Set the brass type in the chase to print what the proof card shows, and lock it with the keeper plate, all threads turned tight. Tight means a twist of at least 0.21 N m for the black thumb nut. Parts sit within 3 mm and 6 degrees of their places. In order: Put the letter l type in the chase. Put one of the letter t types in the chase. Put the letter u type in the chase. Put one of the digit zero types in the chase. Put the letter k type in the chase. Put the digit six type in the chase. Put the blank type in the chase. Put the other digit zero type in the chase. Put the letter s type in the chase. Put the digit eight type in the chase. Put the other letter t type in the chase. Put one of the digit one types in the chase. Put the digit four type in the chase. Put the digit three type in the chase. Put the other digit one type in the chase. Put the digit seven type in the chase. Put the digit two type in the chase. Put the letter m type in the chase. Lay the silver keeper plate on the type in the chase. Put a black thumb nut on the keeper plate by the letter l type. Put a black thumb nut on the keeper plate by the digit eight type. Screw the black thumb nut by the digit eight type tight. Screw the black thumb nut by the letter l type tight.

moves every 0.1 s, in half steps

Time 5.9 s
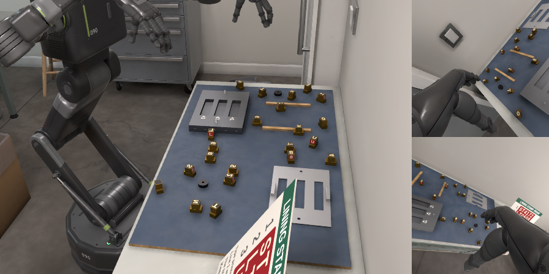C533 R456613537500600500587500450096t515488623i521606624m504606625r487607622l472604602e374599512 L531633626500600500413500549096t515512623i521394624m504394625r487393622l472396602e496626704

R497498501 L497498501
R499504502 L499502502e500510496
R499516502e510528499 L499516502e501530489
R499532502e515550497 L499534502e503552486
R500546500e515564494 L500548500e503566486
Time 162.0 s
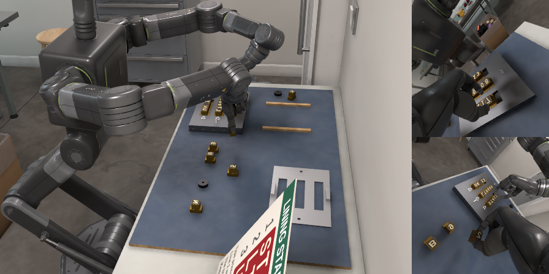C533 R510675528510599494495506600007t515531624i516561626m507545564r490542556l478541551e448622461 L515680585497599486598501482015t516475624i516434626m507456565r490459558l478460553e496633645

Re507550492 Lm500500506
Re507550495 Lm500500503r500500504l501500502
Re508550498 Lm500500502r500500502
Re509550500 Lm500500502r500500502l500500502
R499496506498504499500e508548502 L499496502t500501500i500498500r500500502l500500502
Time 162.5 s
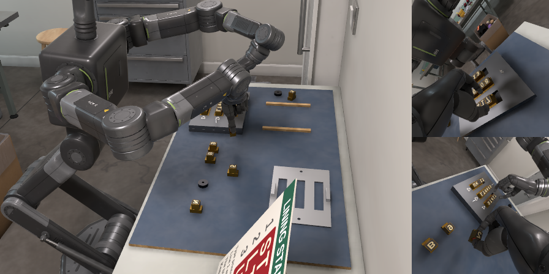C533 R510675528510599495496505600007t515531624i516561626m507545564r490542556l478541551e449635459 L515680585497599486598501482015t515475624i515432626m507457571r490459564l479461557e496633645

R501498539496532498500e513530509 L511498506498492499500m500500502
R506500581496564495500 L526498512494482499500m500500502
R509496605495578493500 L545498522488470500500l500500501
R508496607494578494500 L562500529486460501500m500500502
R509496605494578494500 L576498532483452498500
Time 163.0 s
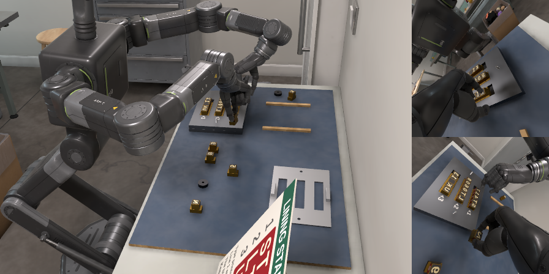C533 R512675546508599486546509588007t515531624i516561626m507545564r490542556l478541551e457633466 L525680588500598479600501503017t515476624i515430626m507457573r490459566l478461559e496635648

R511498606494580494500e567458603 L584498534482446495500
R512496609493584496500 L588498534481442494500
R511496613492588498500 L592500536480440491500e490508527
R513496614489590499500 L594500537480438487500
R512498611489588499500 L595496535481438485500
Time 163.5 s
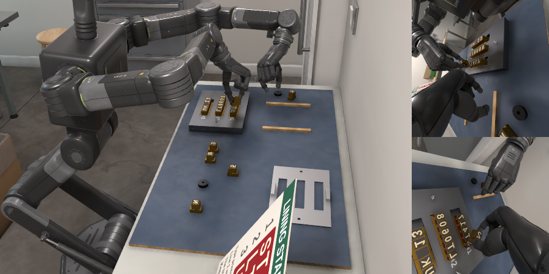C533 R515675574494597477594513531007t515531624i516561626m507545564r490542556l478541551e473623501 L550680597520592467585500553017t515476624i515430626m507457574r490459566l478461559e494638655

R509500601491582500500 L584500530485442485500
R507506572495562502500 L562508520491456488500
R503512545497540501500 L540514510494472490500
R501508519498520499500 L518508501497486494500
L502500496
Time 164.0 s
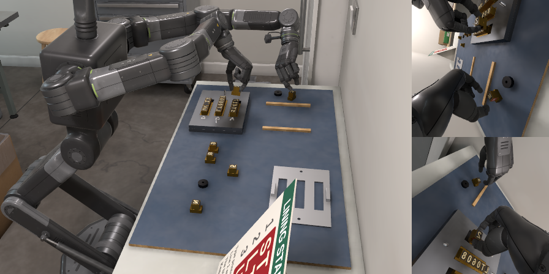C533 R517678592482596479597514482007t515531624i516561626m507545564r490542556l478541551e475624531 L566682603539587469562500579017t515476624i515430626m507457574r490459566l478461559e493641659

hold
hold
hold
L498498499
L497498496
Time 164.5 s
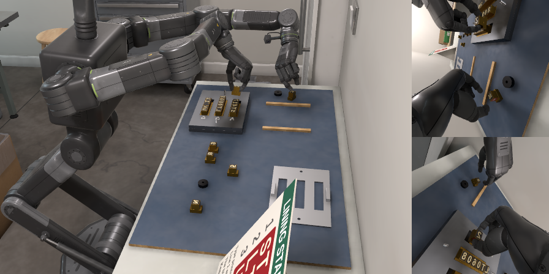C533 R517677592482596478597514482007t515531624i516561626m507545564r490542556l478541551e475624531 L566682603540587469562500579017t515476624i515430626m507457574r490459566l478461559e493641659

R497498496 L496496495
hold
hold
R496496498
hold
R497498496499498502500 L495504497500502500500
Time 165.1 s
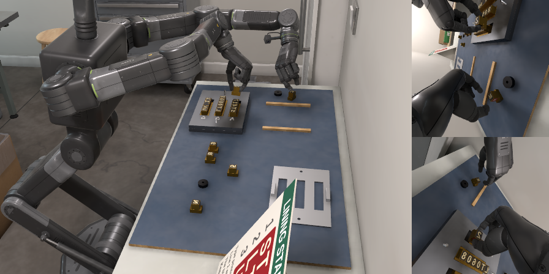C533 R517677592482596478597514482007t515531624i516561626m507545564r490542556l478541551e475624531 L566682602540587469562500579017t515476624i515430626m507457574r490459566l478461559e493641659

R500500496 L490516497500504500500
R501508494501498503500 L490526497e503508499
R498516495 L495528497
R497518494 L496522498
R496512491 L496512498t500499500i500502500
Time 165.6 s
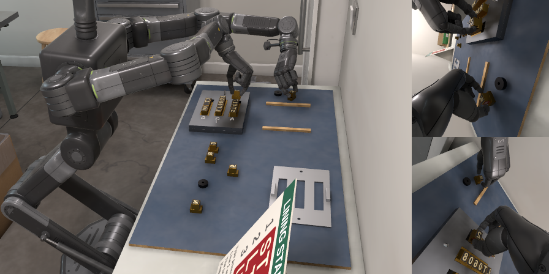C533 R517681591481596478597516483007t515531624i516561626m507545564r490542556l478541551e476626530 L565689602539587468563500578017t515476624i515430626m507457574r490459566l478461559e493643660

R498508492 L496504498t500495500i500507500
R498510495
R497510496502500496500 Lt500495500i500507500
R500504496504500493500e504518489 Lt500495500i501507500
R497502494509500484500e505516478 Lt500501500i501507500
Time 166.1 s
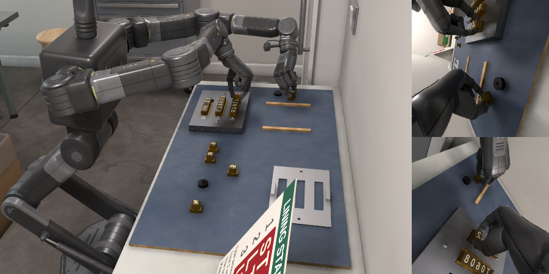C533 R518684590484597480598512484007t515531624i516561626m507545564r490542556l478541551e476628528 L565689602539587468563500578008t515471625i515438626m507457574r490459566l478461559e493644660

R492502493513502473500 Lt500498499i500504499
R489504492514502474500 L498498499t501493498i501508497m500500498r500500499l501500499
R491508491517502482500e504518468 Lt501487496i501510496m500500497r500500497l501500497
R494508494515500490500e505532471 Lt501486496i502511496
R496504495512500495500e503534477 Lm500500497r500500497
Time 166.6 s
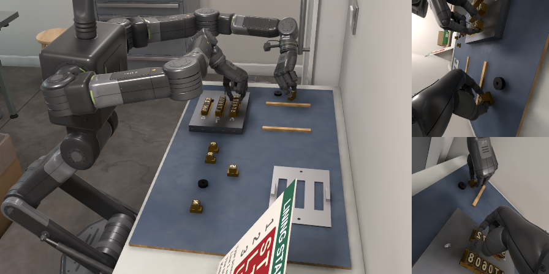C533 R516686589501600493599498483007t516531624i516561625m507545564r490542556l478541551e477632519 L565690602539587468563500578007t515470624i516440626m507456572r490459563l479461557e493644660

R497500496507500499500 Lt501488497m500500497r500500497l501500498
Li502512496m500500497l501500498
Lm500500497r500500497l500500498
Lm500500497l500500498
Rt500511497i502489497m500500499r500501499 Lm500500497r499500497l500500498
Rt500505499i501495499r500501500 L496488498
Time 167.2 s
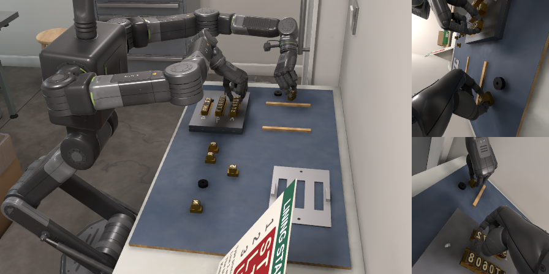C533 R516686589501600495599498483007t516531624i516561625m507545563r490542556l478541551e477635517 L565690602539587468563500578007t515470624i516440626m507456567r490460559l479460554e493644660

Rt500499500i499500500m500500501r500499500 L496476498m500500497r500499498l500499498
R496496498i499501500m500500501r500499500 L496460498
Rt500498500i500502500 L496448498
R496482498t500498500 L488442498502492501500m500499498r499499499l500499499
R496462498t500501500 L473448495504480502500
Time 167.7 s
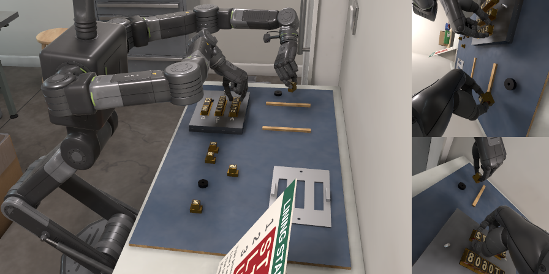C533 R516685589501600495599498483011t515528625i516563626m507545564r490542556l478541551e477634517 L564680602539587470561500579007t515470624i516440626m507456564r490459557l479459552e492640661

R496452491t500496500i499505500m500500501r500500501l500500501 L454464493505464503500e465470569
R494454478i499506500m500500502r500499502l500500503 L439482490507452504500r500499499e452468581
R492460468500498500500m500497505r500499506l500499503 L432492488507446504500e452470572
R491468454502496501500m499499504r500499505l501498505 L429498484504442505500e456460556
R490472435503496499500l501499504 L429496484503440506500e459448542
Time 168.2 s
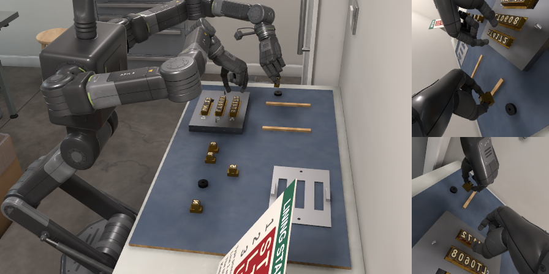C533 R515674583501600495599498484016t515525625i515569626m507543568r490540561l478540555e476629510 L550676601545589493523496597007t515470624i516440626m507455562r490457556l478459551e481631679

R486478424502496501500m500500502r500500502l500500503 L426496485505440507500
R485488423502494501500m500500502r500500502l500500502 L426496485504440509500
R484496421502494501500m500500502l500500502 L428498486502440508500
R486498417502494501500m500500502r500500502 L429498489502438508500
R485498410501494503500m500500502r500500502 L424496488501432510500e508496489
